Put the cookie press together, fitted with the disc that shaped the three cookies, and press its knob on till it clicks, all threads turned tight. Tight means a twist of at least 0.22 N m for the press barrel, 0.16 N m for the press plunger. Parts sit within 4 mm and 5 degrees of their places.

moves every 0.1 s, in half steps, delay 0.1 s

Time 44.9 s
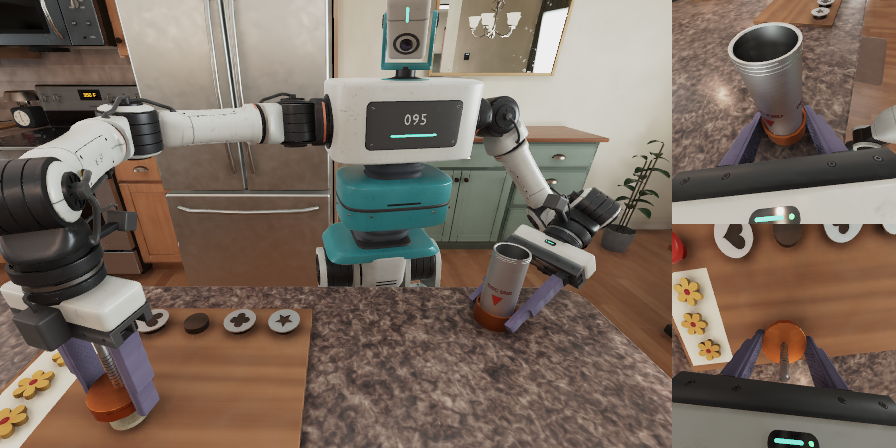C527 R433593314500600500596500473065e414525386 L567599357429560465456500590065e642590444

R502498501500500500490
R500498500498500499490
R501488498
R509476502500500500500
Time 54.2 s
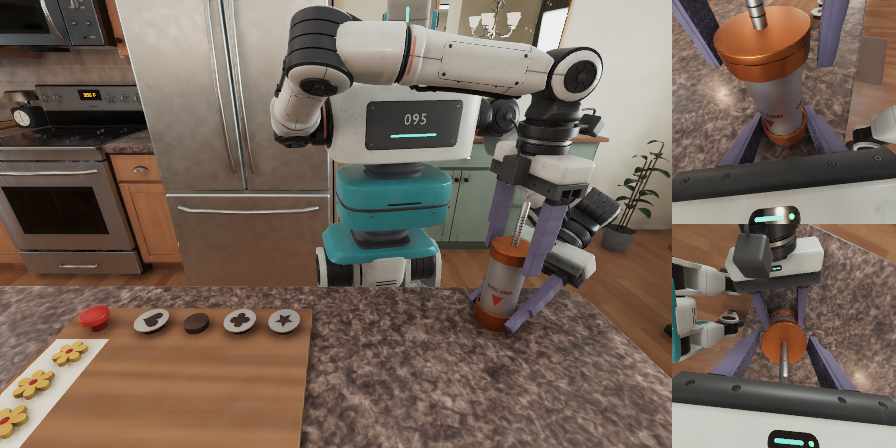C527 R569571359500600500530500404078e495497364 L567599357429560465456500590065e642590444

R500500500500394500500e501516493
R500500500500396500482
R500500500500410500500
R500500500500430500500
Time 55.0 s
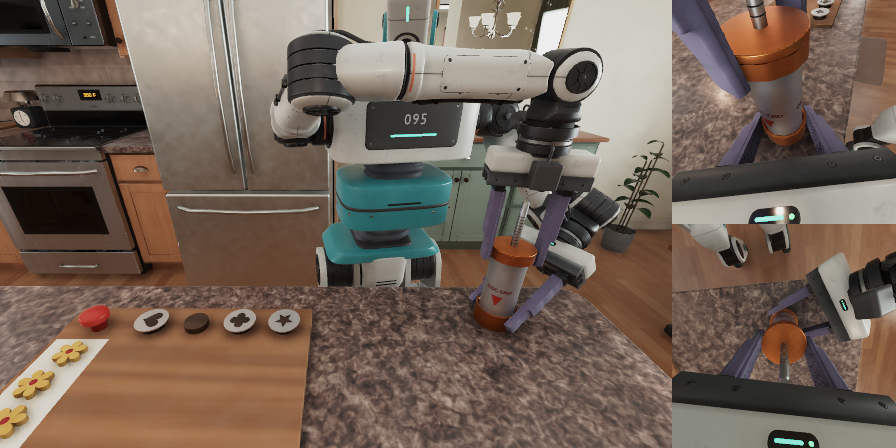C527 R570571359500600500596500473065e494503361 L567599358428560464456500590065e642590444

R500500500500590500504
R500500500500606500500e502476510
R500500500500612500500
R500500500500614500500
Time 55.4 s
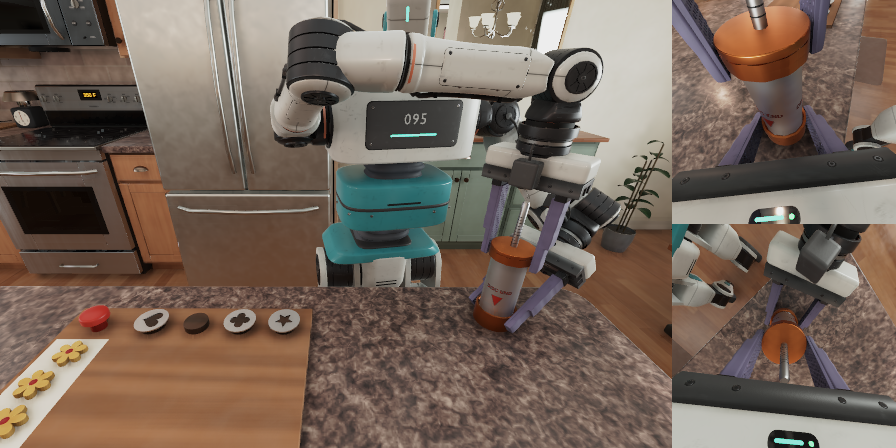C527 R569571359500600500555500417065e494500362 L567599357429560465456500590065e642590444

R500500500500614500500
R500500500500614500500e503472515
R500500500500614500500
R502500501500614500500
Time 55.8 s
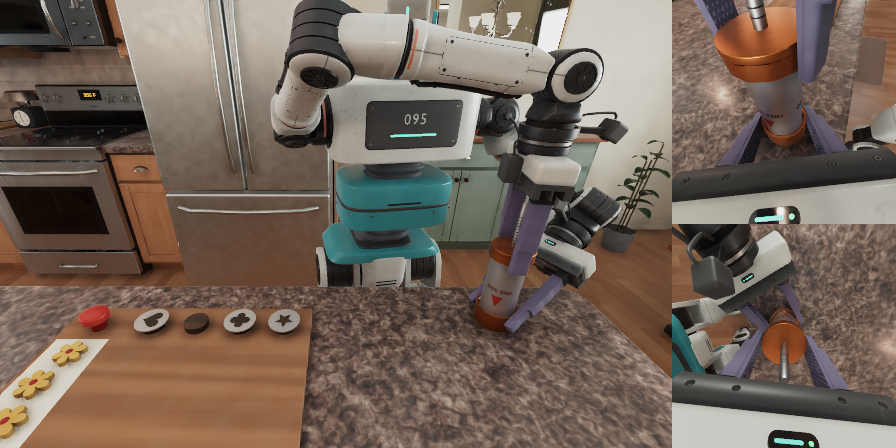C527 R569571359500600500472500404065e495495365 L567599357429561465456500590065e642590444

R500500500498614499500
R501500498498614499500
R501500498500614500500e511470522
R501500498500614500500
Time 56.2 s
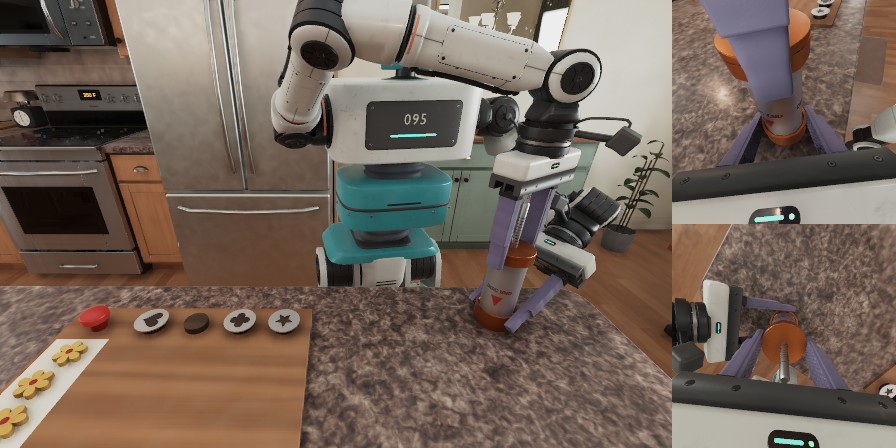C527 R569571359500600500408500460065e496489369 L567599357429561465456500590065e642590444

R500500500500614500500
R500500500500614500500
R500500500500614500500
R500500500499614502500
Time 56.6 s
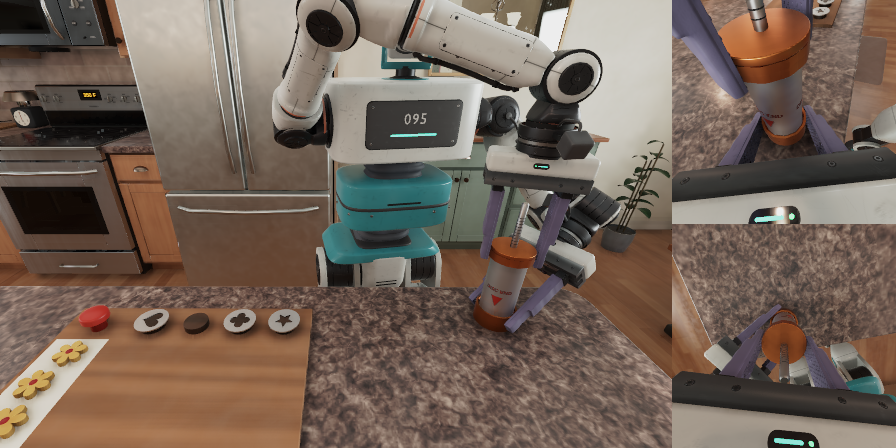C527 R570571359500600501411500545065e499483374 L567599357429561465456500590065e642590444

R500500500499614502500e520470538
R498500499500610500513
R498500499500596500500
R498500499499576502500
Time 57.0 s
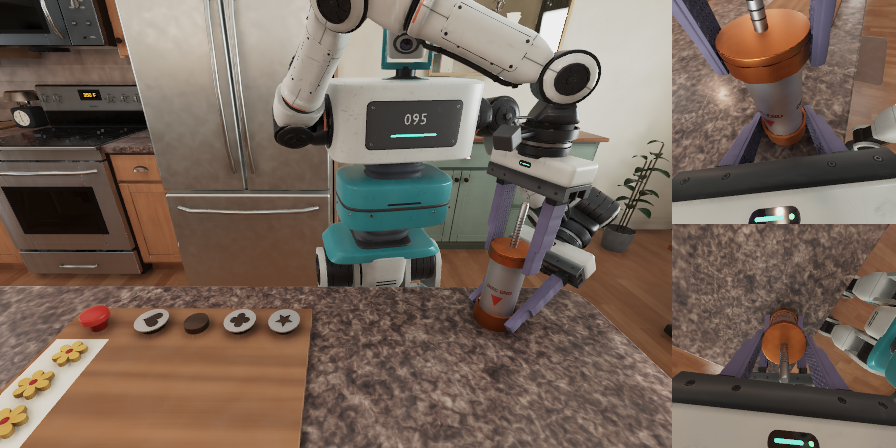C527 R570571359501600501475499597065e503477381 L567599357429561465456500590065e642590444

R500500500499544502500
hold
hold
hold
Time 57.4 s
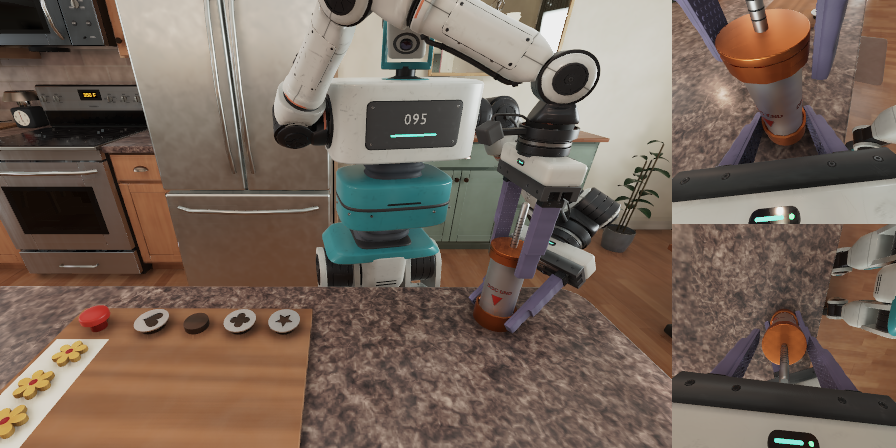C527 R570571359500600500502500600078e505475384 L567599358429560464456500590065e642590444

hold
R500500500500468500500
R500500500500434500500
R500500500500410500500
R500500500500396500500
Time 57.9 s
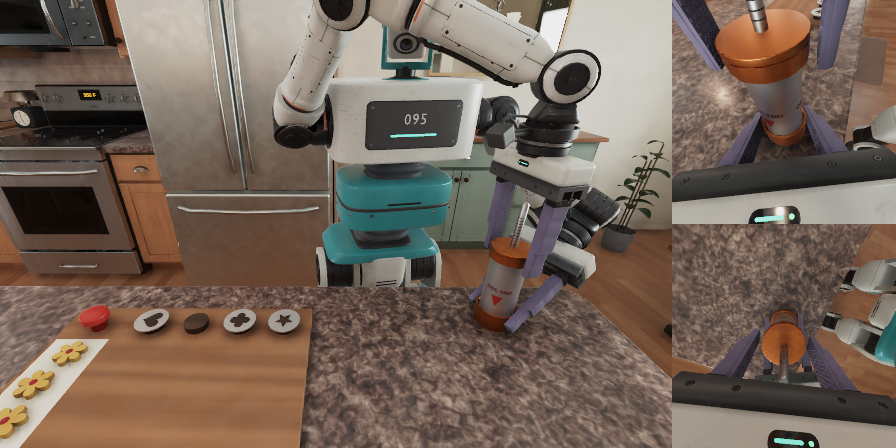C527 R570571359500600500469500595078e504477382 L567599358429560464456500590065e642590444

R500500500500388500500
R500500500500386500500
R500500500500388500500
R500502500500388500500
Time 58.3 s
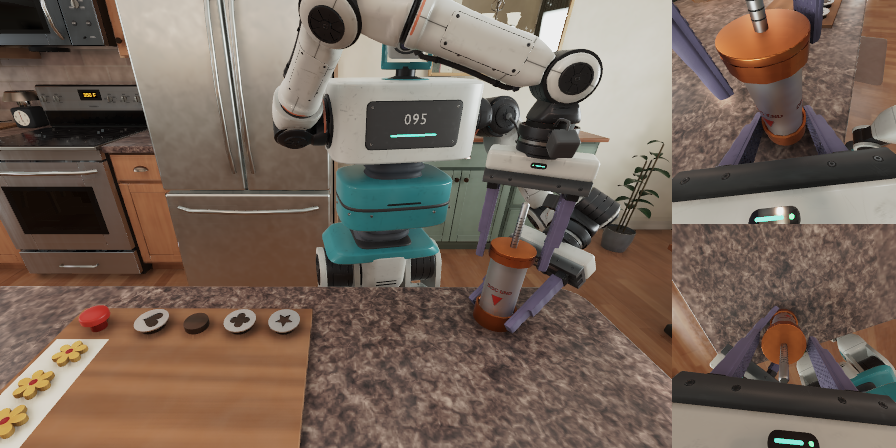C527 R570571359500600500408500539078e500482375 L567599358429560465456500590065e642590444

R500500500500386500500e488524480
R500500500500386500500
R500500500500388500500
R500500500500388500500
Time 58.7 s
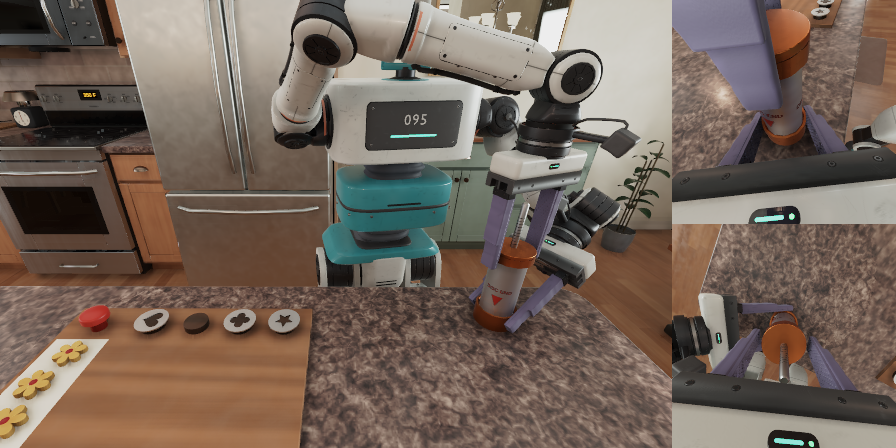C527 R570571359500600500411500455078e497488370 L567599358429560465456500590065e642590444

R500500500500386500500
R500502500500386500500
R500502500500388500500e496522486
R500500500500388500500
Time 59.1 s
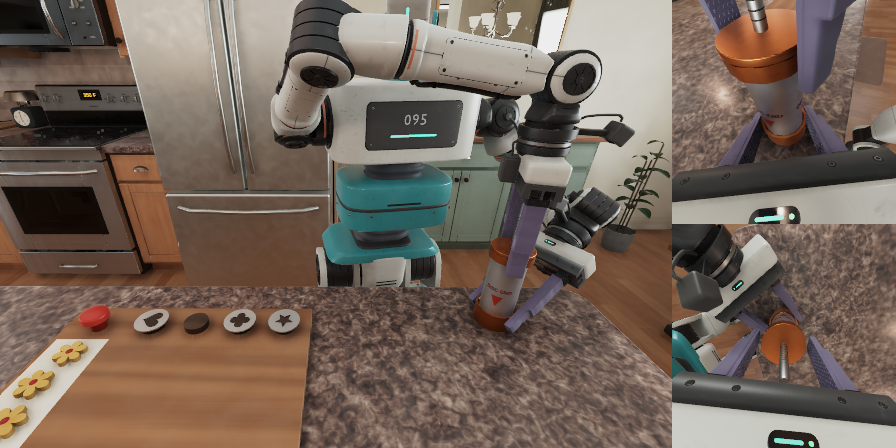C527 R570572359500600500477500403078e495495365 L567599358429560465456500590065e642590444

R500500500500386500500
R500500500502388501482
R500500500500404500500
R500500500500424500500
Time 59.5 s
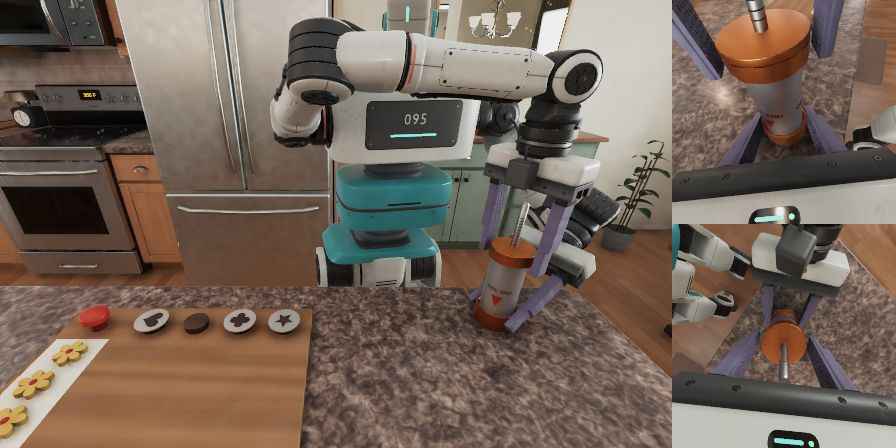C527 R570571359500600500558500418078e495500363 L567599358429560465456500590065e642590444

R500500500500456500500
R500500500500490500500
R500500500500528500500e503488505
R500500500500560500500
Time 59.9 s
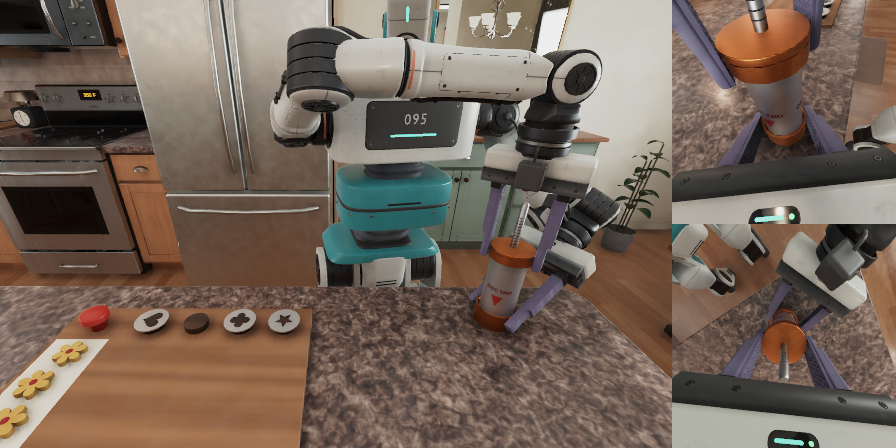C527 R569571359500600500571500430065e494501362 L567599358429560465456500590065e642590444

R500500500500584500494
R500500500500600500500
R500500500500606500500
R500500500500606500500e504474514
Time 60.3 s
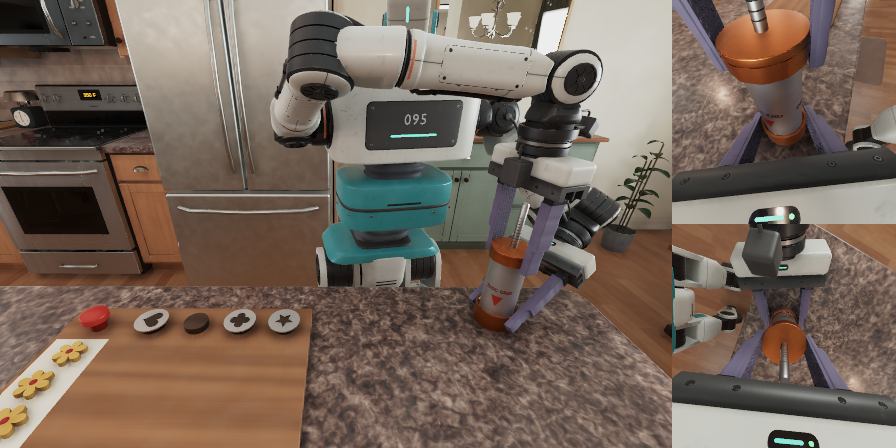C527 R569572359500600500518500402065e495498363 L567599358429560465456500590065e642590444

R500500500500606500500
R500502500500606500500
R501502498500606500500
R501502498500606500500
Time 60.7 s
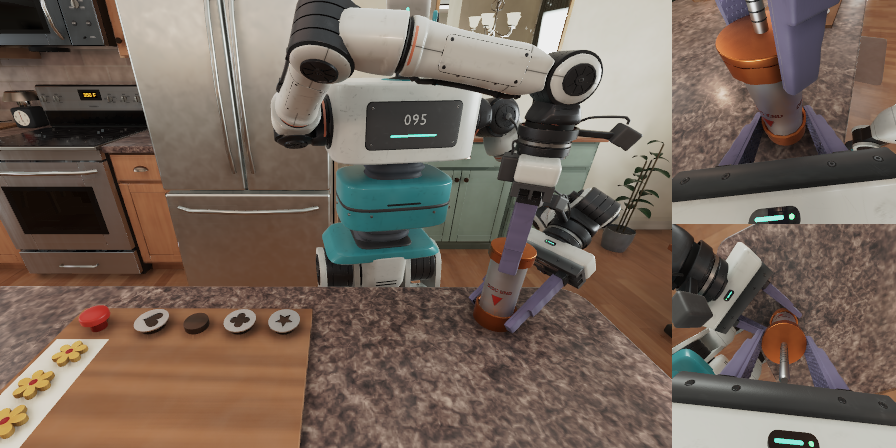C527 R569572359500600500441500419065e495493366 L567599357429561465456500590065e642590444

R501502498498606499500e509470520
R500502500498606499500
R500502500500606500500
R501502498500604500500
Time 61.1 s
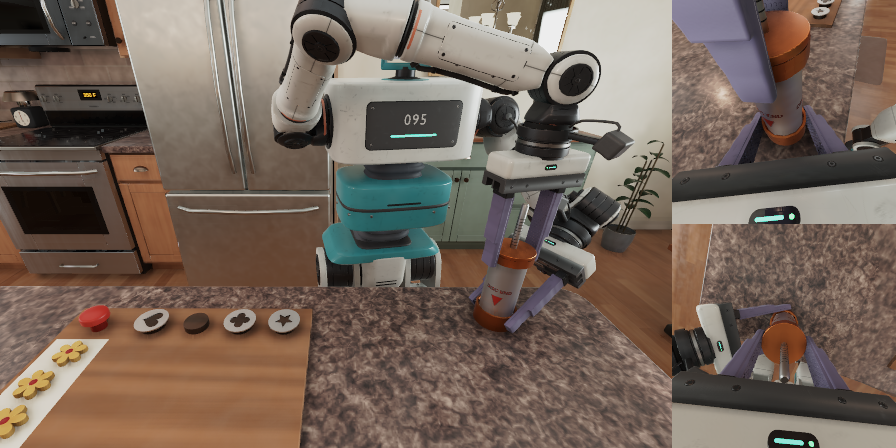C527 R570572359500600500401500488065e497487370 L567599357429561465456500590065e642590444

R501500498500590500500
R500500497500576500500
R498500499500572500500
R498500499500572500500
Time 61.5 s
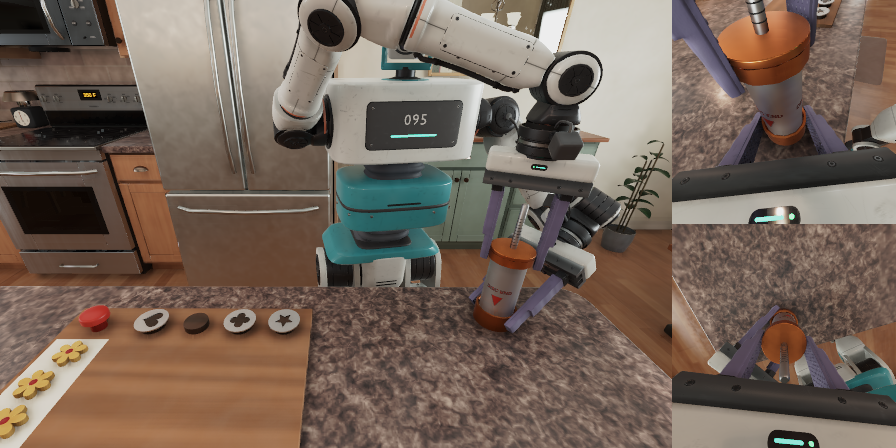C527 R570572359500600501414500551065e499483374 L567599357429561465456500590065e642590444

R500500500499568502500
R500500500499558502500
R501500498498536499500
R501500498500518497500
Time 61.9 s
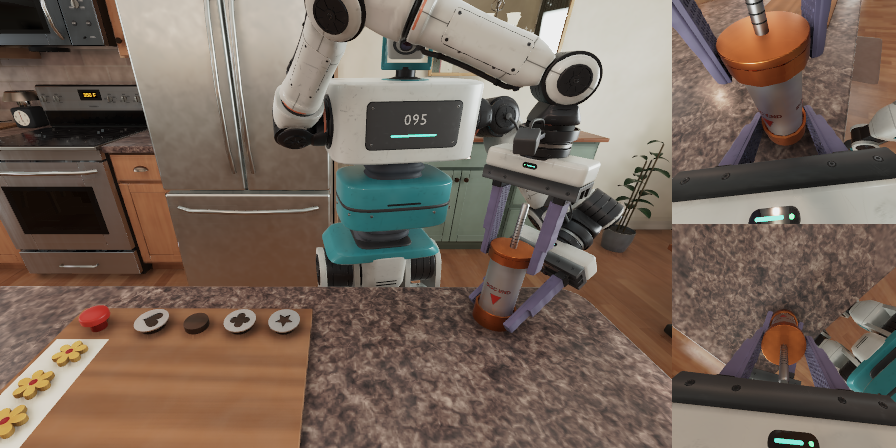C527 R569572359499600500444500583066e501480378 L567599358427560467458500591065e642590443

hold
R501500498500504500500
hold
hold
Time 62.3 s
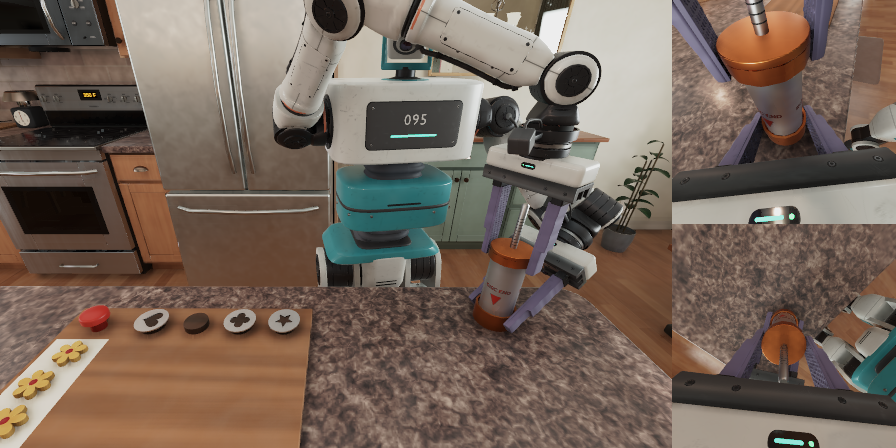C527 R570572359500600500446500584065e501480378 L567599358428560466457500590065e642590443

R500500500498504499519
hold
hold
hold
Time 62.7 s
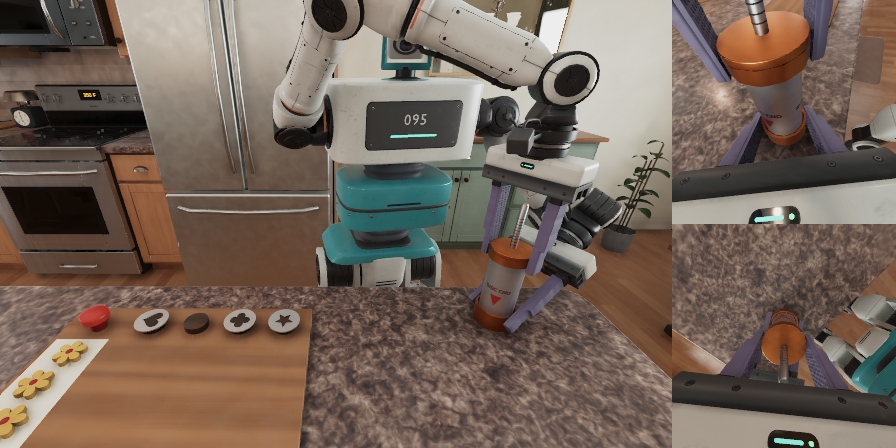C527 R569572359500600500446500584065e501479378 L567599358428560466457500590065e642590443

hold
hold
R500498500
R500488500
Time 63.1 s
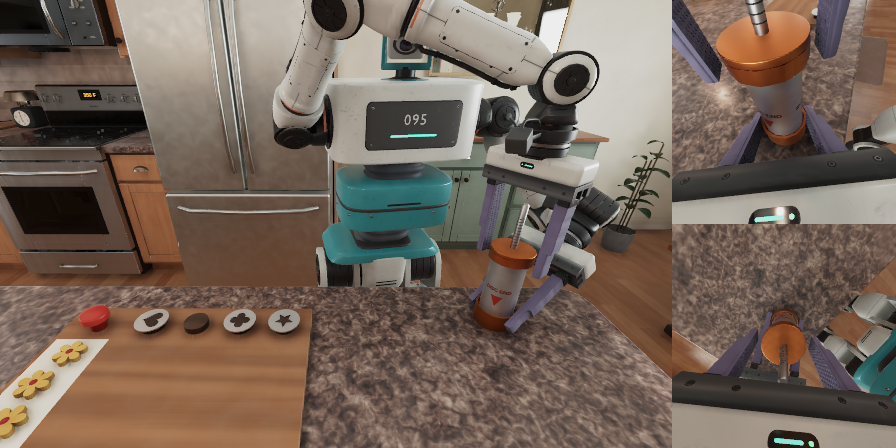C527 R569572359500600500448500585084e501479378 L567599357429560464456500590065e642590444

R500474500
R491452498
R475434495500498503500
R441434490498496506500e455462520
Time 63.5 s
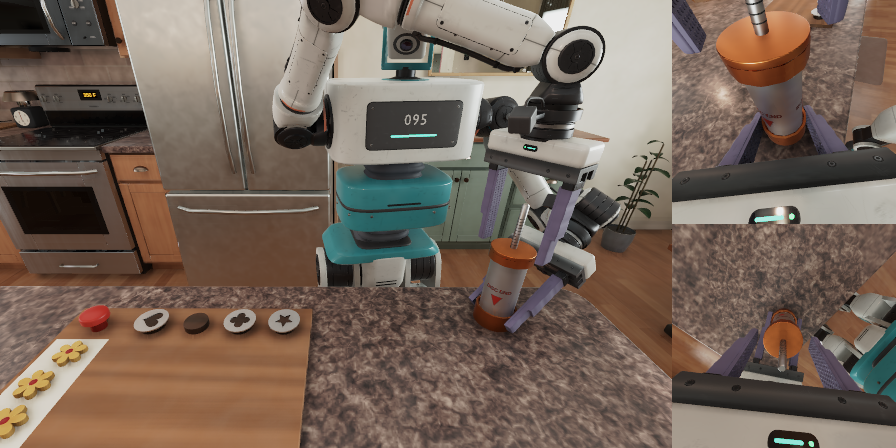C527 R568564358500600500448500585084e499477379 L567599357429560465456500590065e642590444

R408444486494494511496
R387460479491492514500
R381476471489490517494
R378486466487488518500
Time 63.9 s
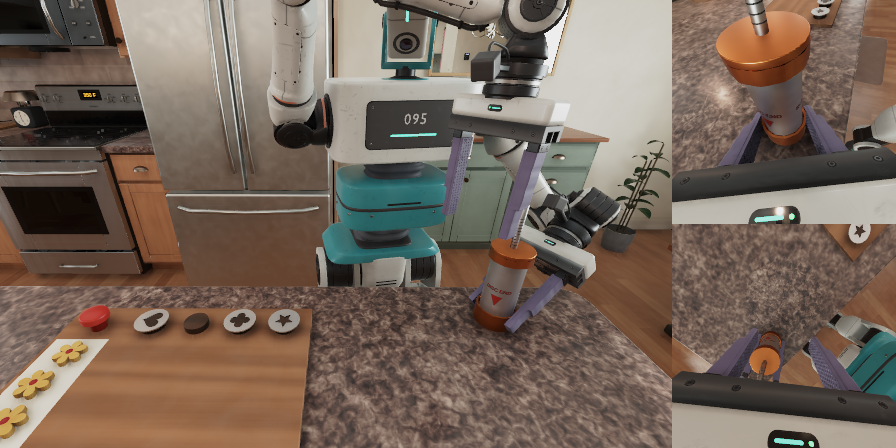C527 R547553354493600494443501582084e486469384 L567599357429561464456500590065e642590444

R379492461489488519496
R378498459487488518500e421510494
R380500457487490518500e412522487
R380504457486490517500e411528488
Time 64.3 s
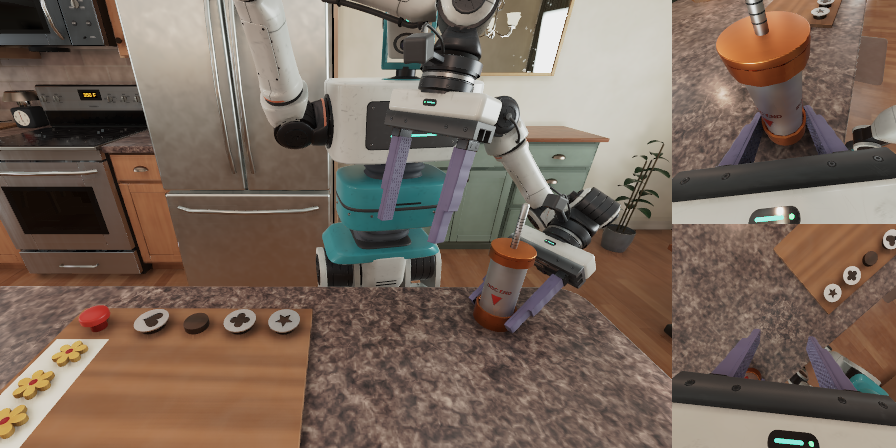C527 R520551346481597484436501577077e469467386 L567599358429560465456500590065e642590444

R381508458487490515496e411532494
R383510460488490514500e406544494
R381512461488492514500e406550500
R382516464488492514500e406558507
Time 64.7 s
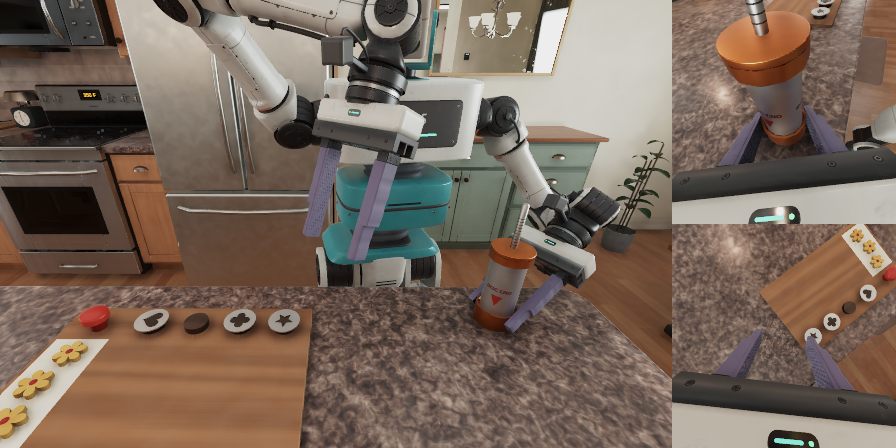C527 R494553337473592473430501571073e447475384 L567599358429560465456500590065e642590444

R381520468488492514500e405562517
R381522474488492511500e404572527
R382524480490492509496e407578537
R381526487491494511500e410590545
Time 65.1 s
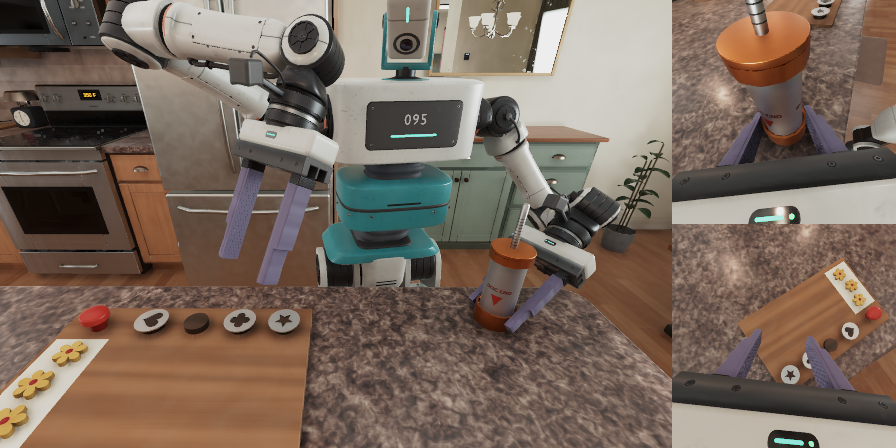C527 R468557331468587463425501567073e425489388 L567599358429560465456500590065e642590444

R381528492491494511500e417600556
R382532498490494509500e423612571
R384536505490494509500e435620581
R386536515490494509500
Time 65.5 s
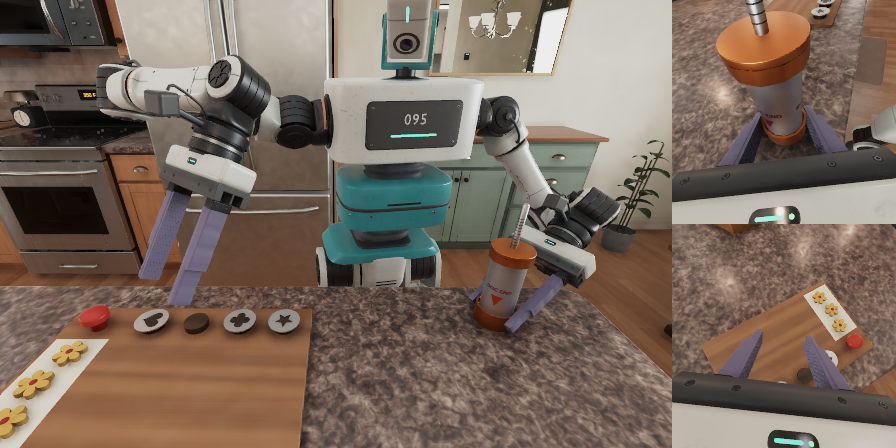C527 R442564329465582455422501563069e407512401 L567599358429561465456500590065e642590444

R386538525490494509500
R391540534490494509500
R397544542490494509500e506618630
R405544551488494508500e529612636
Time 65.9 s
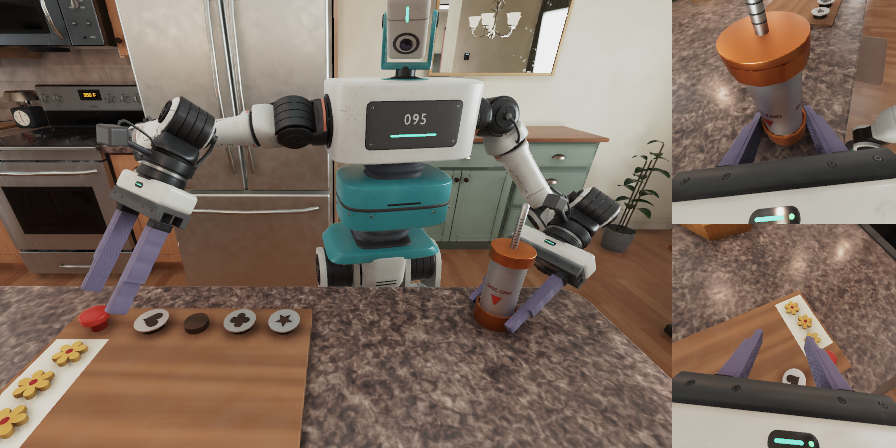C527 R417573335462576447419500558069e399539425 L567599357429561465456500590065e642590444

R414544559488492508500e548596642
R433538561487492510500e560572634
R455532557488494508500e556536620
R478524542492496506500e540506583
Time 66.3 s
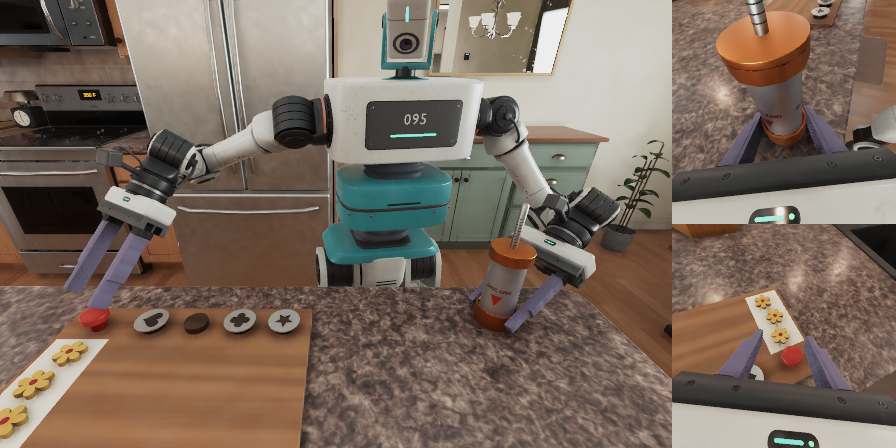C527 R400582348461568438415501553069e409560456 L567599357429561464456500590065e642590444

R498516524496498505500e522494549
R502510510
R502504501500500500500
R500502500
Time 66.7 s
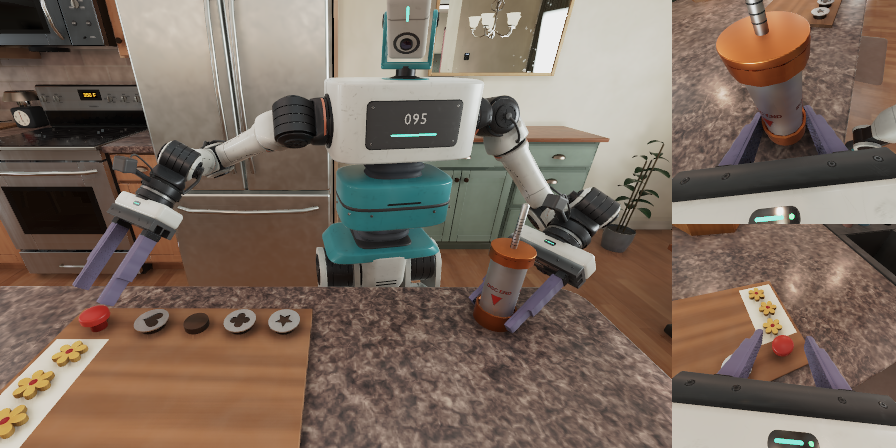C527 R399585353461565435414500552069e415560468 L567599358429561465456500590065e642590444

hold
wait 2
R495508493e494494501
R492520485e488486495
R490536481e482472493
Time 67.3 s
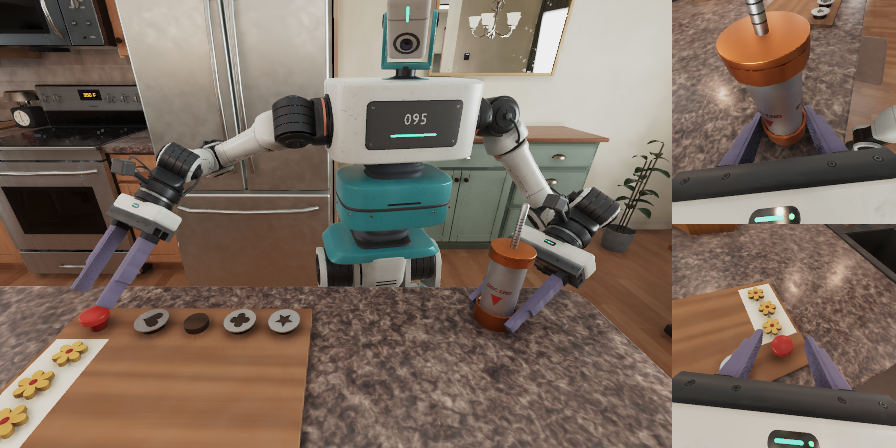C527 R398586352461565435414500552069e414560468 L567599358429560464456500590065e642590444

R488546483500500500463e481464495
R493542489e490480497
R498530496500500500460e497496500
R501514498500500500460
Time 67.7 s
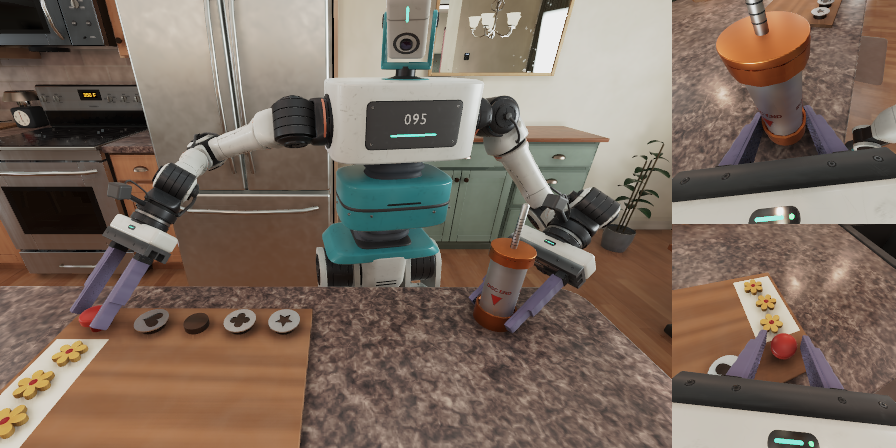C527 R397595349461565435414500552045e411554467 L567599358429561465456500590065e642590444

R502506501500500500490
R502506501501500498490
R500504500501500498490
R497498495
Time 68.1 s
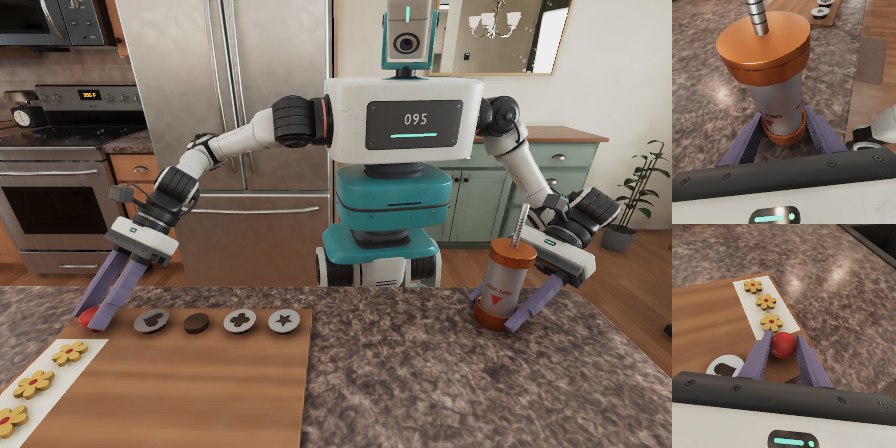C527 R397595349460564435414500552040e411554467 L567599358429560465456500590065e642590444

R496486489
R513468472498496499500
R537454455500488500500
R566446446500474500500
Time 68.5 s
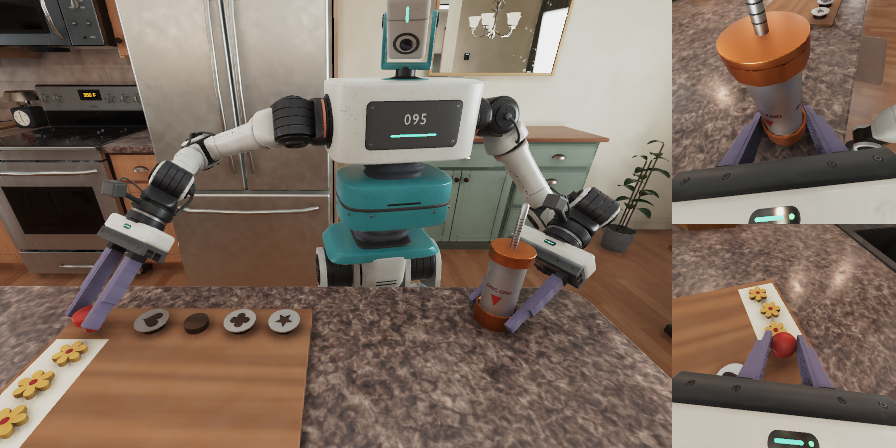C527 R399591344463565434413500549039e409553463 L567599358429560464456500590065e642590444

R588444441500460500500e477480452
R600442445500456500500e479482454
R603440451500456500500e480478446
R605440458500460500500e481474442
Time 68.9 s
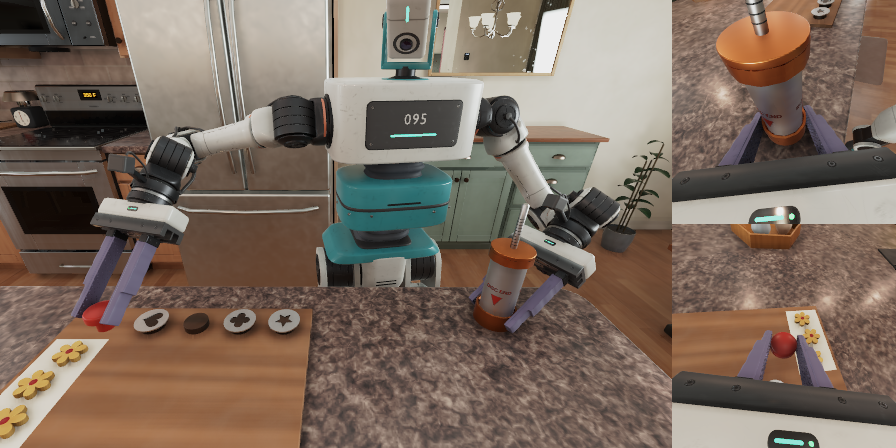C527 R418578332483565426403500523039e403548452 L567599358429561465456500590065e642590444

R606440463498464499500e483472439
R609440469498466499500e485470433
R611442473498468499500e489466429
R612444478500470500500e493460424
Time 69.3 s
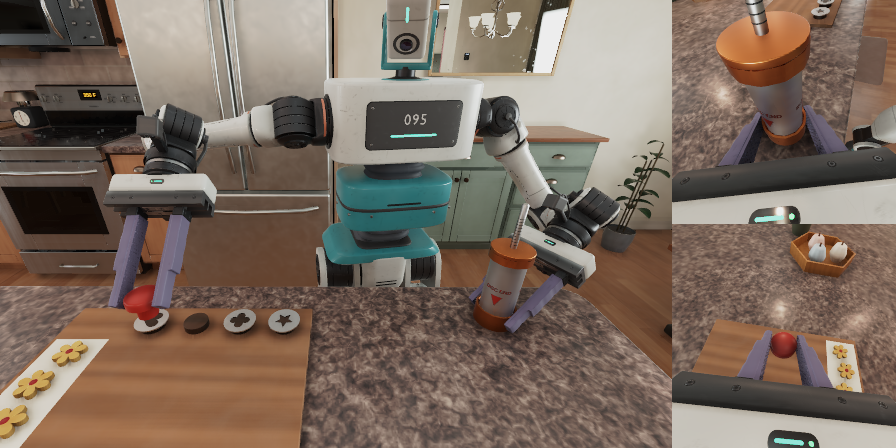C527 R442565324504565424400500495039e399542438 L567599357429561464456500590065e642590444

R614446485500470500500
R615450489498472499500
R616452492498472499500
R618456499500472500500
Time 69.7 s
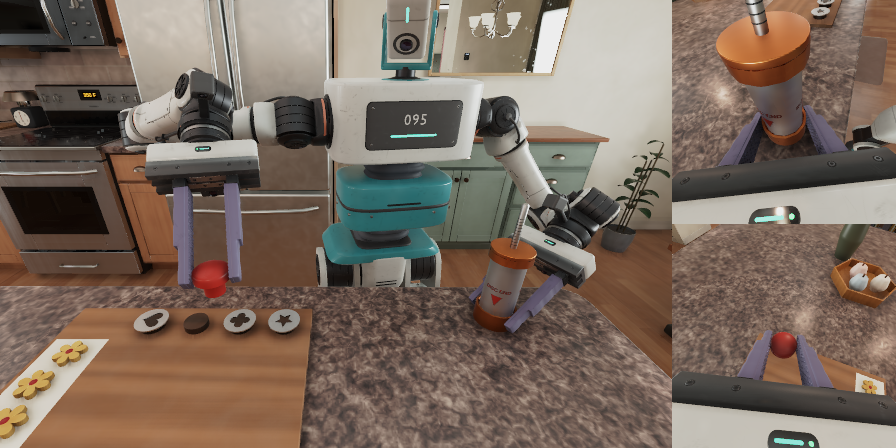C527 R468553321520565426404500474039e399531420 L567599357429560465456500590065e642590444

R618460505501472498500
R620462509500472497500e529442433
R621464515498472499500
R620468519498472499500
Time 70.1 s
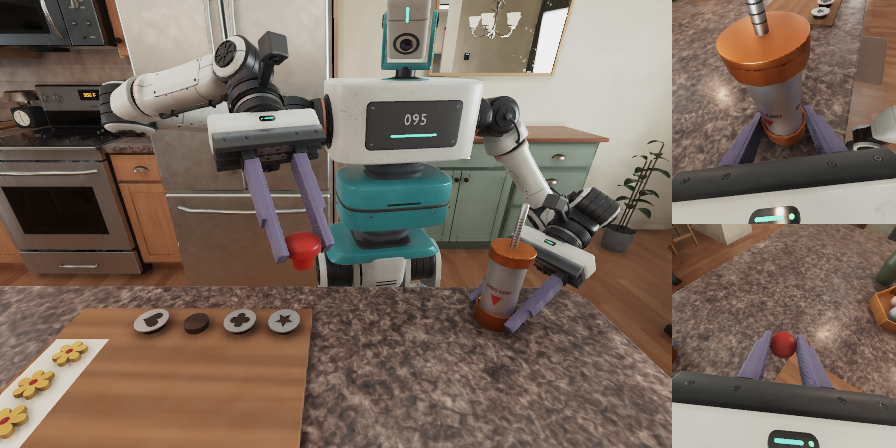C527 R494544322535565432411500454039e404519403 L567599357429561465456500590065e642590444

R620474525500472500500
R621476530500470500500
R621480536498468499500e555456447
R619484542500468497500e557458454
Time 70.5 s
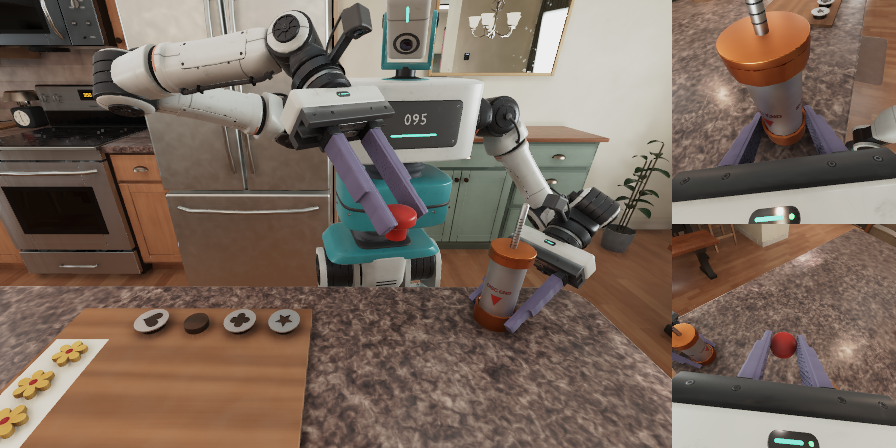C527 R521538328549565442424500435039e415507389 L567599357429560465456500590065e642590444

R618486546501466498500e560464453
R615488552500462500500e561472455
R613494558498462499500e564480457
R610498565498460499500e563488459
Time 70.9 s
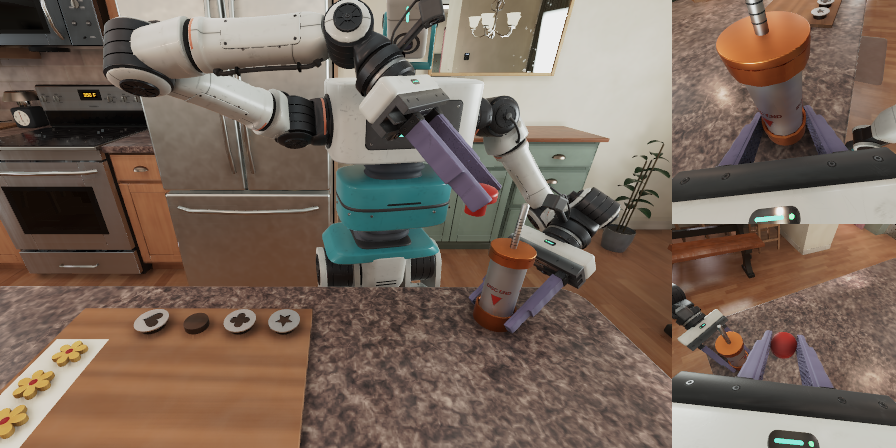C527 R547536339562565457444500417039e429499378 L567599357429560465456500590065e642590444

R601502569501460498500e563494462
R587506565501462498500e554500467
R568512556498468499500
R539514540498478499500
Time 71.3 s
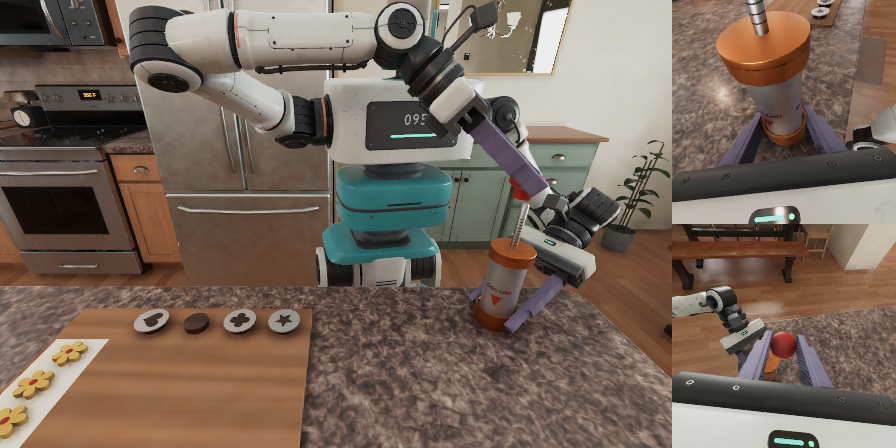C527 R568537354572565477470500405039e443496370 L567599357429560465456500590065e642590444

R516516524501488498500
R504512511501494498500
hold
hold
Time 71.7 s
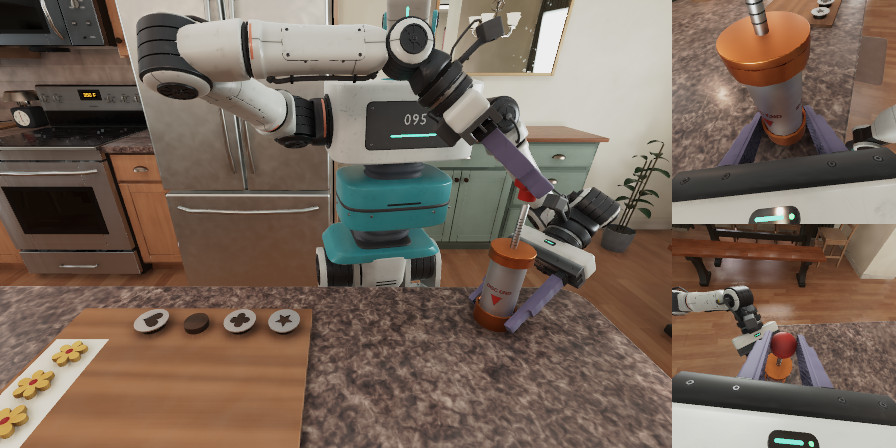C527 R572540358575564483478500402039e447498367 L567599357429560465456500590065e642590444

hold
R501506498
R503514500
R503520500
R500522500
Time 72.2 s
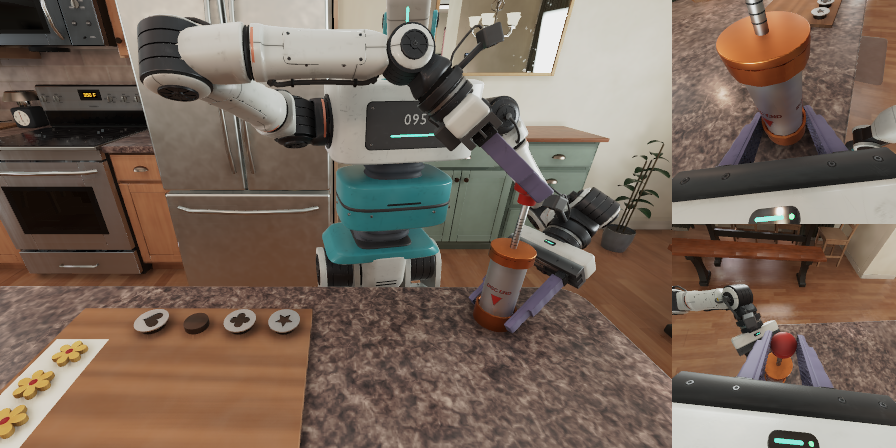C527 R573542358575564483478500402039e447499366 L567599357429560465456500590065e642590444

R500522500
R500522500
R500524500
R497534500
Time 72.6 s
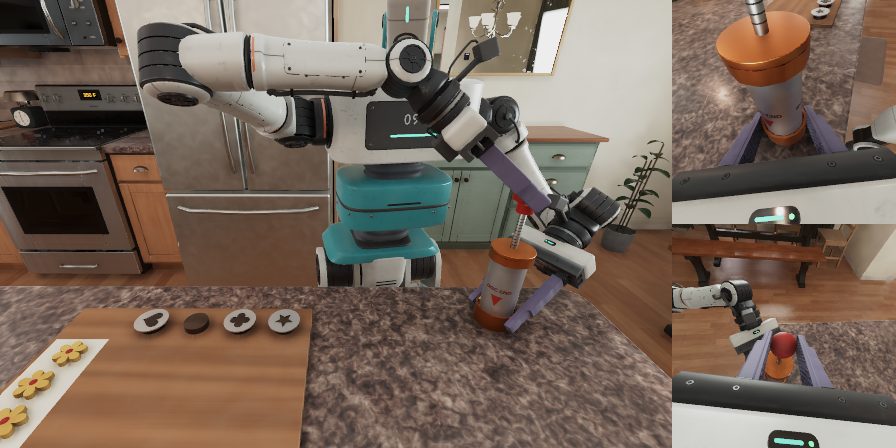C527 R573545358575563483478499402039e447501366 L567599357429560465456500590065e642590444

R498540499
R498546499
R500546500
hold
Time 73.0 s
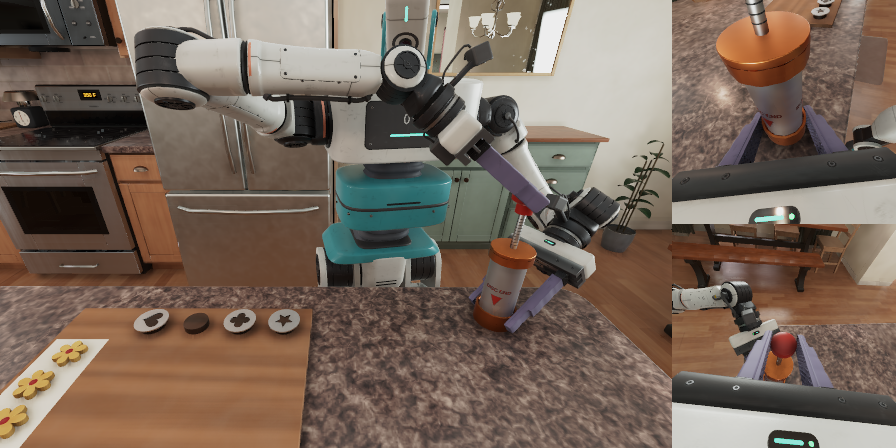C527 R573545358577561482478498402040e446502366 L567599357429561464456500590065e642590444

R498540499
R498532499
R498520499e513488500
R500506500e514484502
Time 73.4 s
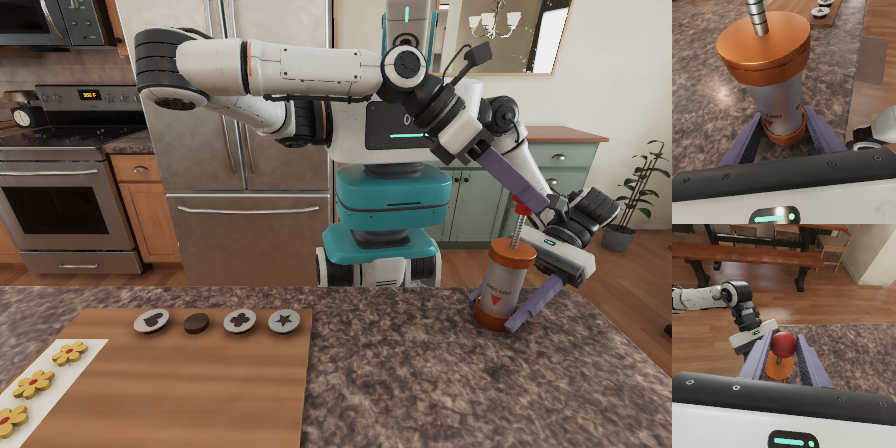C527 R573545358577562482478499402040e446502366 L567599357429561464456500590065e642590444

R500498500
R500490500
hold
hold
